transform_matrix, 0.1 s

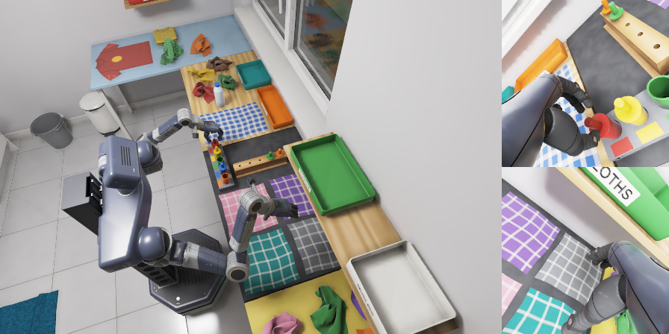R 558 -193 273, 0 0 -100, 100 0 0, 96, tips 15 -12 123, 21 106 124, 4 106 125, -13 107 122, -28 104 102. L 400 406 134, 1 4 -100, -100 0 -1, 35, tips 15 -22 124, 24 -72 125, 6 -72 125, -10 -40 66, -22 -39 59. Base. Camera 361 -652 1338, 12 56 -82, 95 -29 -6
right matrix: 0.000 1.000 -0.002 0.558 1.000 0.000 -0.001 -0.193 -0.001 -0.002 -1.000 0.273; gripper: 0.096; thumb: 0.015 -0.012 0.123; index: 0.021 0.106 0.124; middle: 0.004 0.106 0.125; ring: -0.013 0.107 0.122; little: -0.028 0.104 0.102
left matrix: 0.000 -1.000 0.012 0.400 -0.999 0.001 0.038 0.406 -0.038 -0.012 -0.999 0.134; gripper: 0.035; thumb: 0.015 -0.022 0.124; index: 0.024 -0.072 0.125; middle: 0.006 -0.072 0.125; ring: -0.010 -0.040 0.066; little: -0.022 -0.039 0.059
base: 0.000 0.000 0.000

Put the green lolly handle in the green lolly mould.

right matrix: 0.000 1.000 -0.001 0.558 1.000 0.000 0.000 -0.193 0.000 -0.001 -1.000 0.273
left matrix: -0.001 -1.000 0.012 0.414 -0.999 0.001 0.037 0.398 -0.037 -0.012 -0.999 0.162; gripper: 0.036; thumb: 0.015 -0.021 0.125; index: 0.023 -0.072 0.125; little: -0.021 -0.039 0.059
